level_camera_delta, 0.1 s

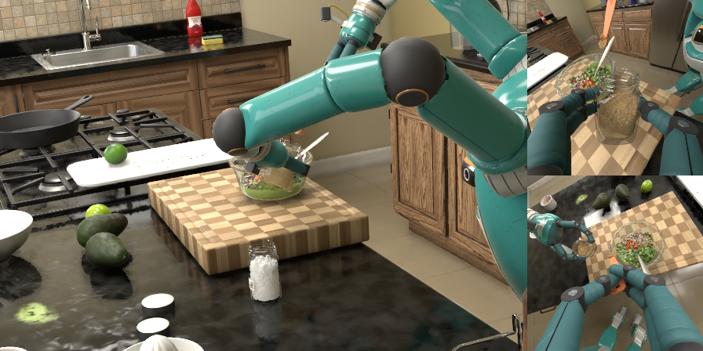R 96 330 1616, -55 79 -26, -13 22 97, 0, tips 0 -1 142, 12 0 144, -12 4 146. L 1 441 1483, 30 49 82, 84 27 -47, 46, tips 0 35 145, 12 -29 146, -12 -28 146. Camera 599, -2 30 96, 100 8 0

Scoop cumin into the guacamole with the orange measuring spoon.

R502511532501501499500t500524483i500482489m500476486 L507504478506488495485t500465487i500529490m500529490
